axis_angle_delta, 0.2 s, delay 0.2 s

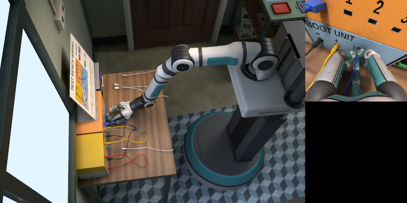R 802 -19 818, 91 15 -38, -12 -79 -60, 7, tips 0 -10 146, 9 -4 145, 8 11 147, -6 9 144, -10 -3 146. Base. Camera 629 781 2360, -5 -49 -87, -99 11 0

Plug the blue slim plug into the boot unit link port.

position: 1.1 0.1 0.0; rotation: -1.00 -0.04 0.03 5.5; gripper: 0.0; thumb: 0.1 1.1 -0.7; index: -1.6 0.6 -1.0; middle: -1.1 -1.6 -1.2; ring: 0.8 -1.1 -0.9; little: 1.8 0.6 -1.2
base: 0.0 0.0 0.0
